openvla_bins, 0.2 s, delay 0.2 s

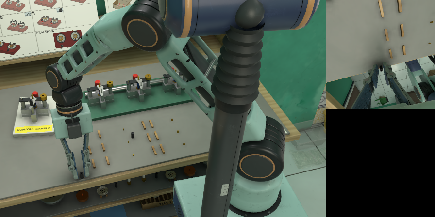R -224 165 1229, 6 88 47, 95 -19 24, 17. Camera 979, 2 -75 -66

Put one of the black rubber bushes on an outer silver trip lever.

128 128 128 128 128 128 13
